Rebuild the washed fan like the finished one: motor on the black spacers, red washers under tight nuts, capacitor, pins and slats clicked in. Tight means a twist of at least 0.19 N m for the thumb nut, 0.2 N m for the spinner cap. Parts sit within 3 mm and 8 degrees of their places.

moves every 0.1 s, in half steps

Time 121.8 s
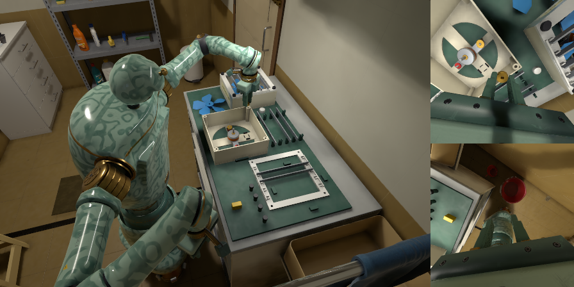C547 R482667313501600500446501416038e426630271 L527671470501600501555499583023e480625527

L458536375498424500500
L460550377498424500500
L461560383498424500500
L465568394498428500500
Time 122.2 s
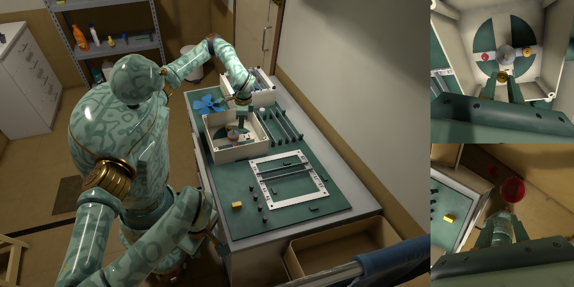C547 R482667313501600500446501416038e426630271 L519682445500600501503499600023e492619514

L471570414496436499500
L483558446496456499500
L490542475498476500500
L497522492
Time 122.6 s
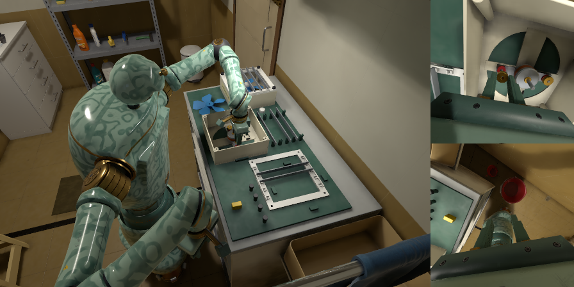C547 R482667313501600500446501416038e426630271 L515693435500600500476500597023e499620503

hold
L500500498
hold
hold
L500502500500500498500
